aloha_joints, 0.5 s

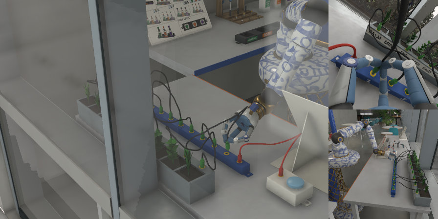R joints -55 66 -27 113 29 -57 109, 629 224 85, 96 11 -28, 12 -99 2, 3, tips 0 -13 133, 1 3 134, -10 6 132. Torso joints 576. Base. Camera 1644 1354 1013, -50 -73 -47, -81 59 -5
[-0.964, 1.143, -0.472, 1.976, 0.512, -1.001, 1.906, 0.02, 0.000, -0.013, 0.133, 0.001, 0.003, 0.134, -0.010, 0.006, 0.132, 0.576, 0.000, 0.000, 0.000]

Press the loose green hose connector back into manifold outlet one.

[-0.944, 1.181, -0.464, 1.943, 0.509, -1.007, 1.910, 0.00, 0.000, -0.009, 0.130, -0.005, -0.003, 0.128, -0.005, 0.003, 0.129, 0.576, 0.000, 0.000, 0.000]
